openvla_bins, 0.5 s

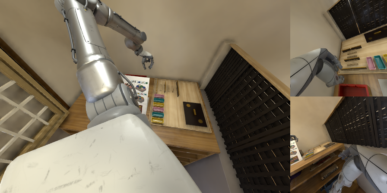R 152 568 350, -37 -23 90, 85 -47 23, 104, tips 9 -10 133, 25 112 135, 6 113 135, -11 113 131. L 20 -241 800, 0 66 75, -94 26 -23, 22, tips 15 -31 134, 25 -70 136, 6 -70 135, -11 -43 71. Base. Head 64 48. Camera 694, 1 -66 -75

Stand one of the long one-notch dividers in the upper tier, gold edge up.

130 128 128 128 128 128 255 128 128 128 128 128 128 128 128 128 128 128 128 131 128 128 128 127 129 55 128 128 128 128 128 128 128 128 128 128 128 128 126 130 127 128 128
